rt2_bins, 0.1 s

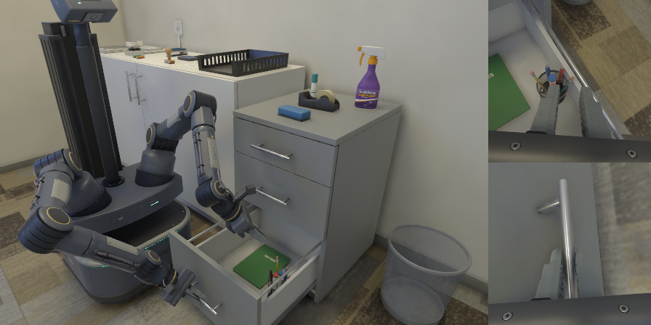R 532 -9 179, 50 51 -70, 0 -81 -58, 12. L 643 157 408, 40 51 -76, 81 -58 3, 21. Camera 1157 -440 1041, -63 64 -43, 72 70 -1

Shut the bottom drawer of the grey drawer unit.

0 127 143 128 128 128 128 255 128 128 128 128 128 128 207
